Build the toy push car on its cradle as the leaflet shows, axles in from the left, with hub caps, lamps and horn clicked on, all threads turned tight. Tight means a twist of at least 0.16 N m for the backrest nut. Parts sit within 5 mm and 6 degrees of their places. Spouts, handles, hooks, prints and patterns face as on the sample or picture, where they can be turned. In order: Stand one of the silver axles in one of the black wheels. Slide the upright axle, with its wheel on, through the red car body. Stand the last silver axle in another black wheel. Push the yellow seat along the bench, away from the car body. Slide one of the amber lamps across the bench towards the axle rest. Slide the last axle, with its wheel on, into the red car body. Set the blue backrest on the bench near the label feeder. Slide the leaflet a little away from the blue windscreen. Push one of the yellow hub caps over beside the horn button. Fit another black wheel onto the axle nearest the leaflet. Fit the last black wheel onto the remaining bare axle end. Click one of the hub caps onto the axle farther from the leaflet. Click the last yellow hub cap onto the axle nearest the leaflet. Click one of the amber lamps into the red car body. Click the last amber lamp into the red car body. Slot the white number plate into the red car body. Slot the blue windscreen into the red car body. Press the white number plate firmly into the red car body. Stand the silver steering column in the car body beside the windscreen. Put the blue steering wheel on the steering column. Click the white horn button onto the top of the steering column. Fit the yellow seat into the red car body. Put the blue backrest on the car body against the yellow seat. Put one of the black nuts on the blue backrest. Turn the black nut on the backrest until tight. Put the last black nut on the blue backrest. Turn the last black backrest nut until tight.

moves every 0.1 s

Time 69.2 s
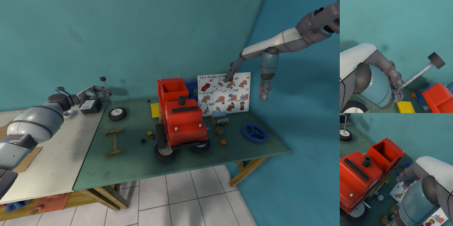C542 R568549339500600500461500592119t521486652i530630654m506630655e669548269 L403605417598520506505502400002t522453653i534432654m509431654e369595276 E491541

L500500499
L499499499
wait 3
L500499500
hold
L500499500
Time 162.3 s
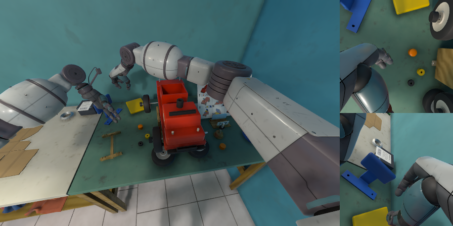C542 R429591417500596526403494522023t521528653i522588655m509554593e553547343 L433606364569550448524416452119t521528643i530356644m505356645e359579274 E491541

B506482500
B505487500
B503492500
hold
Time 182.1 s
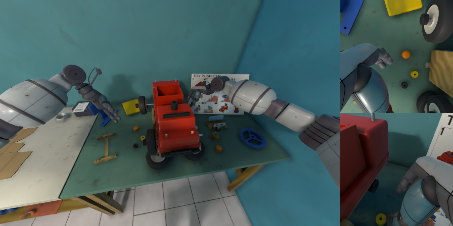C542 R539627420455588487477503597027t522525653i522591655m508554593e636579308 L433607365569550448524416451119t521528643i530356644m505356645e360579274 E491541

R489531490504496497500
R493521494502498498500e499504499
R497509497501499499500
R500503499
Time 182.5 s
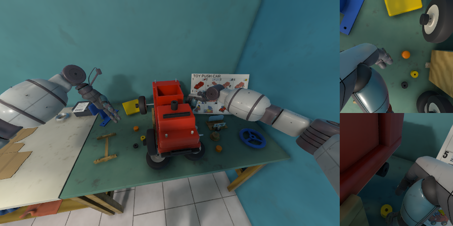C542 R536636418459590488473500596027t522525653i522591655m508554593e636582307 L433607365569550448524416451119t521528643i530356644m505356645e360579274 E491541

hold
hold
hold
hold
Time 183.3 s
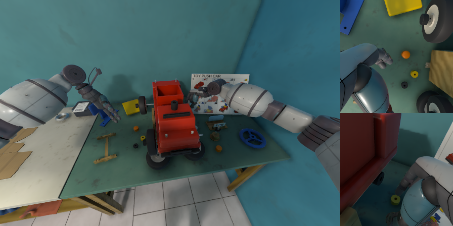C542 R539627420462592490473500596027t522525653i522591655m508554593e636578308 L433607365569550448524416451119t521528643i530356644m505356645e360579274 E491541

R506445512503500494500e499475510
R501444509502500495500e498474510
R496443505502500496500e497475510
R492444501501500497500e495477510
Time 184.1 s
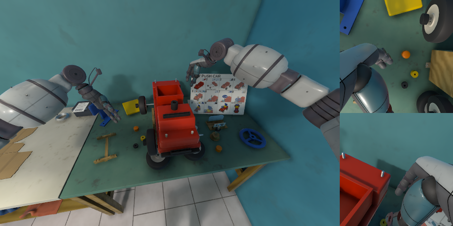C542 R536581423471596494474498597027t522525653i522591655m508554593e633558316 L433607365569550448524416452119t521528643i530356644m505356645e360579274 E491541

R488448490
R490452490499500499500
R493463492e495482505
R496476494499500500500
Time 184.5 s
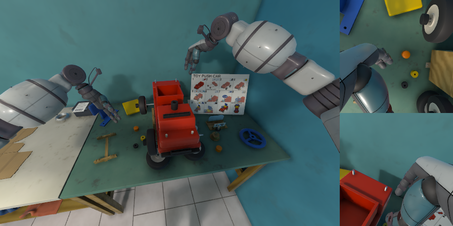C542 R532563419473596494474499597027t522525653i522591655m508554593e630550320 L433607365569550448524416451119t521528643i530356644m505356645e360579274 E491541

R498490497
hold
R500501501
hold
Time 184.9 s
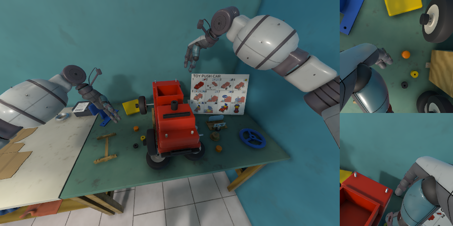C542 R531559418473596493474500597027t522525653i522591655m508554593e629549320 L433607365569550448524416452119t521528643i530356644m505356645e360579274 E491541

hold
B500504500
B500511500
B501519500
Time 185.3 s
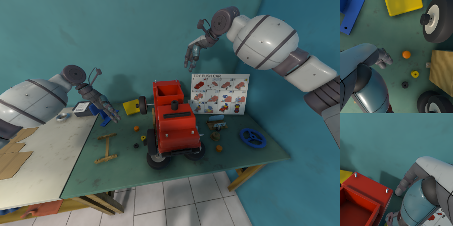C542 R531559418472596493474500597027t522525653i522591655m508554593e628549320 L432607365569550448524416451119t521528643i530356644m505356645e358579274 E491541

B501525500
B501530501
B501533501
B502533500
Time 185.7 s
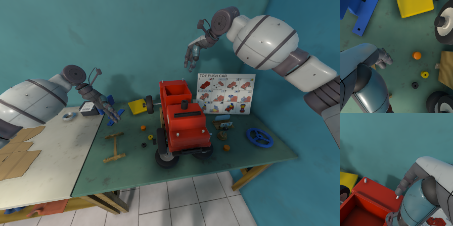C542 R531559418473596493474500597027t522525653i522591655m508554593e629549320 L433607365569550448524416451119t521528643i530356644m505356645e360579274 E491541

B502532500
B501529500
B500524500
B500517500
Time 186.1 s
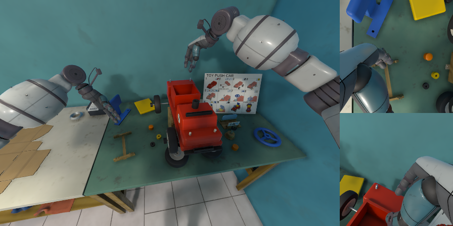C542 R531559418473596493474500597027t522525653i522591655m508554593e630549320 L433607365569549448524416452119t521528643i530356644m505356645e360579274 E491541

B501510500
hold
hold
hold
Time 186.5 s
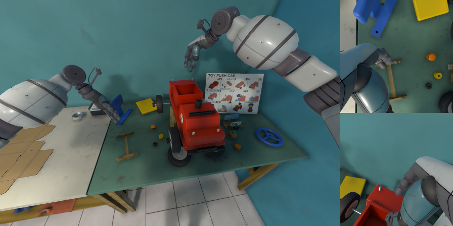C542 R531559418473596493474500597027t522525653i522591655m508554593e629549320 L433607365569550448524416452119t521528643i530356644m505356645e360579274 E491541

hold
hold
hold
hold
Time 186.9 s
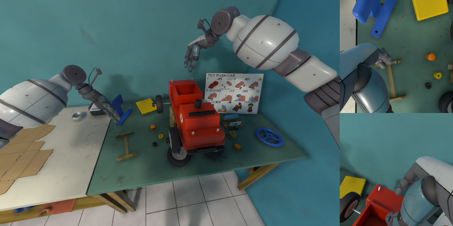C542 R531559418473596493474500597027t522525653i522591655m508554593e630549320 L433607365569550448524416451119t521528643i530356644m505356645e360579274 E491541

hold
hold
hold
hold
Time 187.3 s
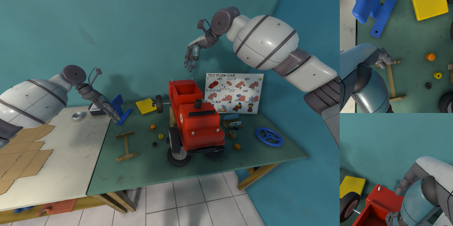C542 R531559418473596493474500597027t522525653i522591655m508554593e629549320 L433607365569550448524416451119t521528643i530356644m505356645e360579274 E491541

Rt515507501i500510500m500500505
Rt548530492i502536496m498512535
Rt564555474i507566481m496562561
Rt551574453i513572468m497616540
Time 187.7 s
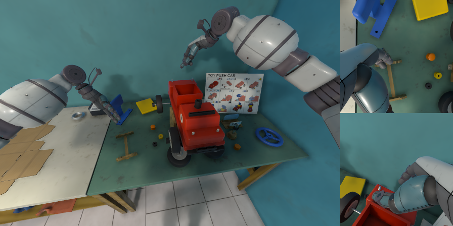C542 R531559418473596493474500597030t578561641i526639647m505583646e629549320 L433607365569550448524416451119t521528643i530356644m505356645e360579274 E491541

Rt508578444i511547474m500617503
Rt486554459i509520485m502575477
Rt481528479i505509491m501527482
Rt490507497m500511490
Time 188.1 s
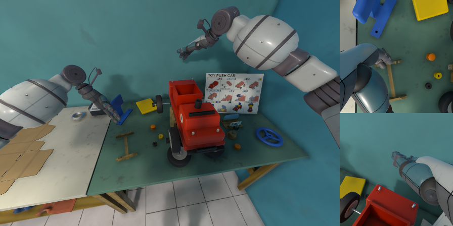C542 R531559418473596493474500597032t575627591i537675623m506683632e629549320 L433607365569550448524416451119t521528643i530356644m505356645e360579274 E491541

R501501500t496502501m500507492
R509505501501498499500
R520510501502496498500t499501500
R532516502502494497500
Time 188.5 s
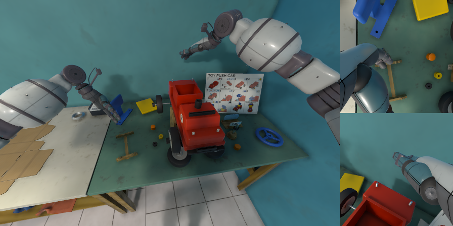C542 R536562418475597494470499595036t574627593i538677620m506689625e632550318 L433607365569550448524416451119t521528643i530356644m505356645e360579274 E491541

R541520503503492496500t500500499
R545524504503491495500t500500499
R546525505503491495500e519506483
R544528505502491495500t499501500e517504484
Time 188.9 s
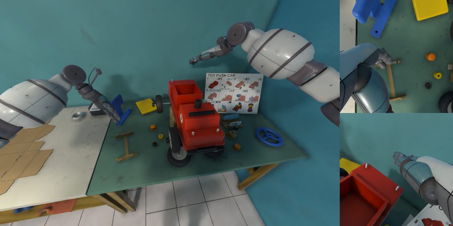C542 R555572420483598495458497591036t574627592i538677620m506689625e639554311 L433607365569550448524416451119t521528643i530356644m505356645e360579274 E491541

R542530505501490496500t499501500
R540534505501489496500
R537538505500489496500
R534541505499490496500t501500500
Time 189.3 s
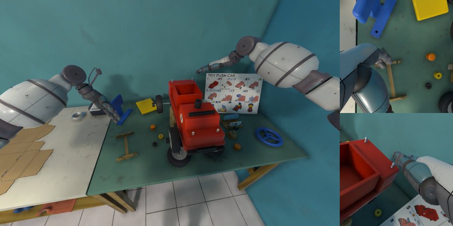C542 R572586422489599494444499583035t574628592i538677620m506689625e644558307 L433607365569550448524416451119t521528643i530356644m505356645e359579274 E491541

R530543504499490496500
R525546501499489495500
R520548497498488494500e498510500
R515549495498488492500t498501500
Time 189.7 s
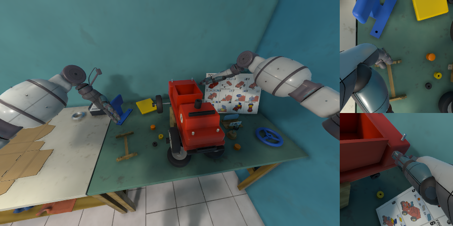C542 R582606422498599490431505572036t576627592i538677620m506689625e644564306 L433607365569550448524416451119t521528643i530356644m505356645e360579274 E491541

R512549493499489491500
R509546492499489492500
R507542492499490493500t500499500
R504531494500493494500t501500500
